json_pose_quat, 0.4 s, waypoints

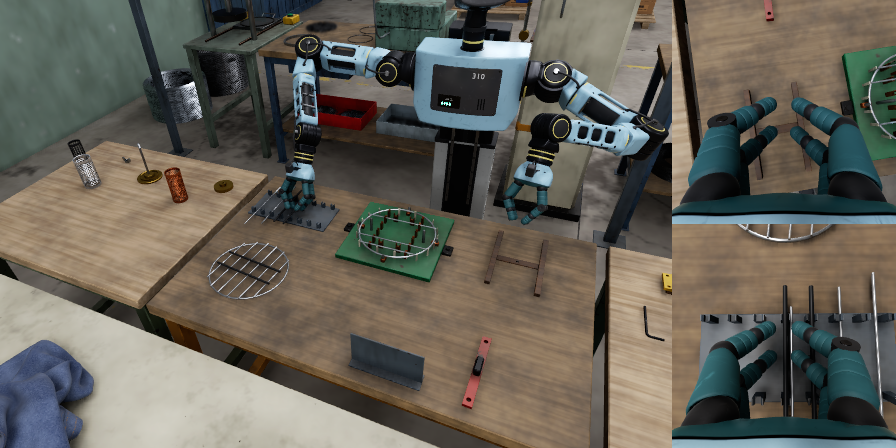R 461 -428 39, 56 -3 -83, -5 -100 0, 15, tips 19 -16 131, 19 16 131, -19 16 131, -19 -16 131. L 491 213 165, 51 -12 -85, -22 -98 0, 14, tips 19 15 131, 19 -15 131, -19 -15 131, -19 15 131. Base. Camera 1482 167 871, -72 -32 -61, -37 93 -6
{"right": {"position": [0.461, -0.428, 0.039], "rotation": [0.006, 0.957, -0.023, 0.290], "gripper": 0.015, "thumb": [0.019, -0.016, 0.131], "index": [0.019, 0.016, 0.131], "middle": [-0.019, 0.016, 0.131], "ring": [-0.019, -0.016, 0.131]}, "left": {"position": [0.491, 0.213, 0.165], "rotation": [0.031, 0.956, -0.106, 0.272], "gripper": 0.014, "thumb": [0.019, 0.015, 0.131], "index": [0.019, -0.015, 0.131], "middle": [-0.019, -0.015, 0.131], "ring": [-0.019, 0.015, 0.131]}, "base": [0.000, 0.000, 0.000]}

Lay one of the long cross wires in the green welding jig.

{"right": {"position": [0.461, -0.428, 0.040], "gripper": 0.000, "thumb": [0.019, -0.006, 0.132], "index": [0.019, 0.006, 0.131], "middle": [-0.019, 0.008, 0.131], "ring": [-0.019, -0.008, 0.131]}, "left": {"position": [0.492, 0.213, 0.165], "thumb": [0.019, 0.016, 0.131]}}
